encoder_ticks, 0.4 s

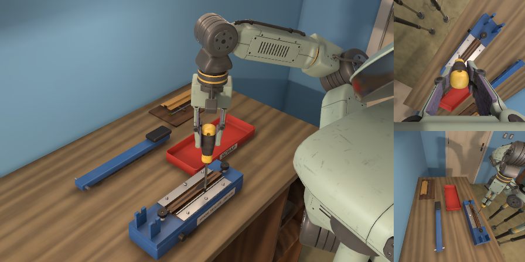R joints 51 119 -52 115 134 -106 116, 518 112 256, 0 0 -100, 58 82 0, 31. Torso joints 604. Base. Camera -90 548 793, 68 -45 -57, -53 -85 4
2627,3402,1457,3358,3572,837,3370,31,604,0,0,2048

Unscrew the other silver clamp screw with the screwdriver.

2662,3425,1452,3379,3591,870,3710,22,605,0,0,2048
